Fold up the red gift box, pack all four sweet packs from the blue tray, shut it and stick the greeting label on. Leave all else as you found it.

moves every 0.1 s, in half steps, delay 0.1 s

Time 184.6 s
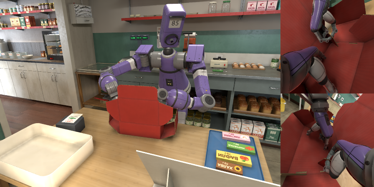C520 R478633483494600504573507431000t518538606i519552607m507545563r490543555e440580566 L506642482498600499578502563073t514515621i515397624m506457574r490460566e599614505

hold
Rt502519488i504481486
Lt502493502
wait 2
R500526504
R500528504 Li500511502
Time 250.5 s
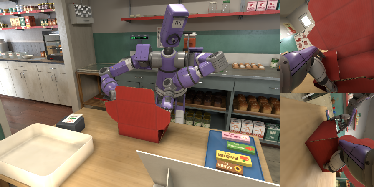C520 R475637485481572433589483457004t513535624i519553622m504555624r488558622e433587591 L530626474483596480510522597071t516511622i516394623m506457574r490460566e605549493

Li499511503
Rt506533484i501492496m500493496 Lt500496501
Rt505527488i501495498m500495497r500496498
Rt504523491i501498499m501496498
Rt504520493i500499500m501497499r500497499
Rt504518494i500500501r500498499
Rt503516495i500501501m500498500
R498540498t503515495i500501500 Li499511503
Ri500501500
Rt503514496i500501500
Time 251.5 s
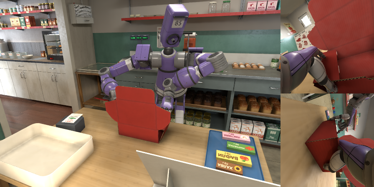C520 R475637485482572433589483458007t513533624i521555623m504555625r487558621e433586591 L530626474483596480510522597071t516511622i515393623m506457574r490460566e605549493

Ri500501500m500499499
Rt503513496r501499500
R496538498t503517495i500499500m500498499r501498499
R496534498t505528488i500493497m500494497r501496499
R496530498t506537482i499488495m500491496r500495498 Li498511503
R498526498i499489495
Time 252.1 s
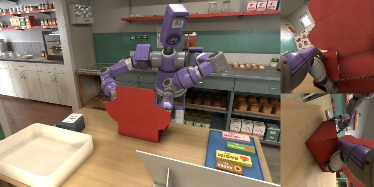C520 R475637485482572433589483458005t513535624i521553622m504555624r488558622e433586591 L530626474483596480510522597071t516511622i515393623m506457574r490460566e605549493

R498522498t506537482i499489495m501491496
R498518498i500489495
R498514498 Li499511503
R498510498 Lt500495501
